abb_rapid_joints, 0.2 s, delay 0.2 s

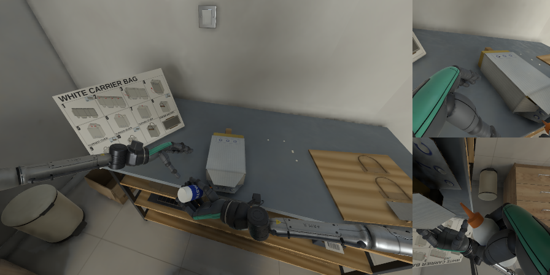R joints 53 49 -92 119 -37 -16 -66, 420 49 82, 69 67 27, -14 50 -86, 4, tips 16 34 123, 22 55 125, 4 49 123, -12 52 121, -27 88 110. L joints 79 54 -103 90 -11 20 139, 528 83 55, -20 -76 -62, -94 32 -9, 96, tips 15 12 123, 21 -106 124, 4 -106 125, -12 -107 121, -28 -104 102. Torso joints 221. Base. Head 0 34. Camera 155 0 526, 73 0 -68, 0 -100 0
T_ROB_R: MoveAbsJ [52.8,49.1,-92.4,119.4,-37.3,-16.4,-66.2], vmax, fine, tool0;
T_ROB_R: g_MoveTo 3.6;
T_ROB_R: Set_thumb [16.2,33.5,123.1];
T_ROB_R: Set_index [21.8,54.8,124.6];
T_ROB_R: Set_middle [4.1,49.4,122.6];
T_ROB_R: Set_ring [-11.9,52.0,120.9];
T_ROB_R: Set_little [-27.5,87.5,109.7];
T_ROB_L: MoveAbsJ [79.4,53.5,-103.1,89.9,-11.2,19.6,138.5], vmax, fine, tool0;
T_ROB_L: g_MoveTo 96.0;
T_ROB_L: Set_thumb [15.5,12.2,122.9];
T_ROB_L: Set_index [21.1,-106.0,124.1];
T_ROB_L: Set_middle [4.0,-106.4,125.1];
T_ROB_L: Set_ring [-12.4,-107.0,121.5];
T_ROB_L: Set_little [-28.4,-104.3,102.3];
Set_torso [220.7];
Set_base [0.0,0.0,0.0];
Set_head [-0.1,34.0];

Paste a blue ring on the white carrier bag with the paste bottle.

T_ROB_R: MoveAbsJ [47.4,50.6,-87.3,116.8,-42.6,-11.6,-63.4], vmax, fine, tool0;
T_ROB_R: g_MoveTo 0.0;
T_ROB_R: Set_thumb [18.1,50.6,117.9];
T_ROB_R: Set_index [20.1,44.7,121.4];
T_ROB_R: Set_middle [4.1,49.8,123.3];
T_ROB_R: Set_ring [-11.5,47.9,119.2];
T_ROB_R: Set_little [-27.0,89.2,109.6];
T_ROB_L: Set_thumb [14.9,12.1,123.4];
T_ROB_L: Set_index [21.1,-106.0,124.2];
T_ROB_L: Set_ring [-13.2,-107.1,121.4];
T_ROB_L: Set_little [-28.4,-104.4,102.4];
Set_base [0.0,-0.1,0.0];
